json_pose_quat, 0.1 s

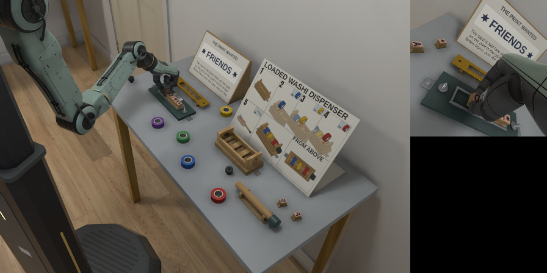R 612 -45 49, 2 0 -100, 85 -53 1, 5, tips 20 40 149, 21 74 150, 8 54 76, -13 51 67. Base. Camera -468 -767 996, 65 32 -69, 45 -89 1
{"arm": {"position": [0.612, -0.045, 0.049], "rotation": [0.004, 0.875, 0.485, 0.007], "gripper": 0.005, "thumb": [0.020, 0.040, 0.149], "index": [0.021, 0.074, 0.150], "middle": [0.008, 0.054, 0.076], "ring": [-0.013, 0.051, 0.067]}, "base": [0.000, 0.000, 0.000]}

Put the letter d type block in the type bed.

{"arm": {"position": [0.612, -0.047, 0.046], "gripper": 0.000, "thumb": [0.021, 0.050, 0.146], "index": [0.022, 0.063, 0.147], "ring": [-0.013, 0.051, 0.068]}}
